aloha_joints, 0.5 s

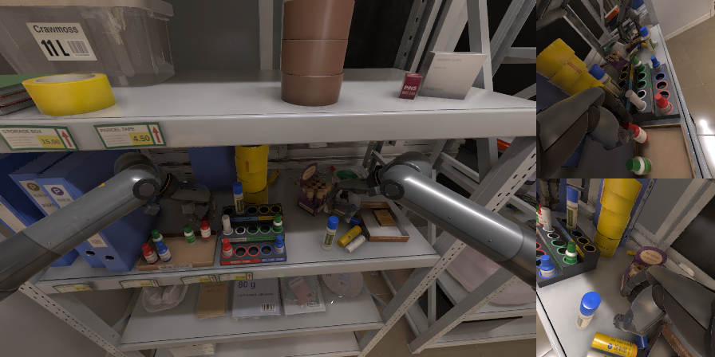R joints 39 67 -34 114 77 -62 18, 585 -183 1104, -10 15 -98, 85 53 0, 35, tips 17 22 123, 26 73 125, 6 72 125, -13 40 66. L joints 25 68 -19 122 83 -68 -9, 531 212 1102, 0 0 -100, -59 81 0, 7, tips 17 -35 123, 25 -60 125, 6 -56 125, -13 -41 58. Torso joints 763. Base. Camera 138 5 1534, 81 4 -58, 5 -100 0
[0.440, 1.193, -0.328, 2.123, 1.451, -1.192, -0.159, 0.07, 0.017, -0.035, 0.123, 0.025, -0.060, 0.125, 0.006, -0.056, 0.125, -0.013, -0.041, 0.058, 0.678, 1.173, -0.590, 1.982, 1.352, -1.075, 0.316, 0.36, 0.017, 0.022, 0.123, 0.026, 0.073, 0.125, 0.006, 0.072, 0.125, -0.013, 0.040, 0.066, 0.763, 0.000, 0.000, 0.000]

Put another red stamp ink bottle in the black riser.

[0.356, 1.265, -0.238, 2.271, 1.519, -1.220, -0.085, 0.00, 0.019, -0.050, 0.118, 0.024, -0.052, 0.122, 0.006, -0.049, 0.121, -0.013, -0.042, 0.057, 0.677, 1.174, -0.589, 1.982, 1.353, -1.074, 0.315, 0.36, 0.017, 0.022, 0.123, 0.026, 0.073, 0.125, 0.006, 0.072, 0.125, -0.013, 0.041, 0.066, 0.763, 0.000, 0.000, 0.000]
